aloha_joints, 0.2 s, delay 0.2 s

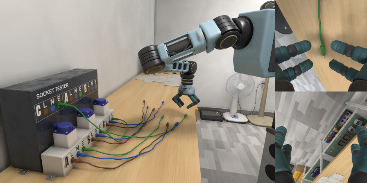R joints 146 69 -121 127 118 -97 -35, 345 -250 358, 0 0 -100, 0 100 0, 112, tips 19 -66 131, 19 66 131, -19 66 131, -19 -66 131. L joints 41 64 -72 128 58 -83 -76, 327 217 57, -1 1 -100, 76 66 0, 26, tips 19 21 109, 19 -22 109, -19 -21 109, -19 21 109. Torso joints 750. Base. Camera -565 738 416, 93 -27 -26, -27 -96 0
[0.716, 1.118, -1.250, 2.236, 1.012, -1.445, -1.329, 0.24, 0.019, 0.021, 0.109, 0.019, -0.022, 0.109, -0.019, -0.021, 0.109, -0.019, 0.021, 0.109, 2.542, 1.196, -2.105, 2.225, 2.060, -1.685, -0.607, 1.00, 0.019, -0.066, 0.131, 0.019, 0.066, 0.131, -0.019, 0.066, 0.131, -0.019, -0.066, 0.131, 0.750, 0.000, 0.000, 0.000]

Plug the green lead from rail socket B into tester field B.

[0.640, 1.027, -1.290, 2.090, 0.905, -1.354, -1.216, 0.06, 0.019, 0.013, 0.106, 0.019, -0.012, 0.105, -0.019, -0.011, 0.105, -0.019, 0.011, 0.105, 2.543, 1.197, -2.105, 2.226, 2.060, -1.686, -0.607, 1.00, 0.019, -0.066, 0.131, 0.019, 0.066, 0.131, -0.019, 0.066, 0.131, -0.019, -0.066, 0.131, 0.750, 0.000, 0.000, 0.000]
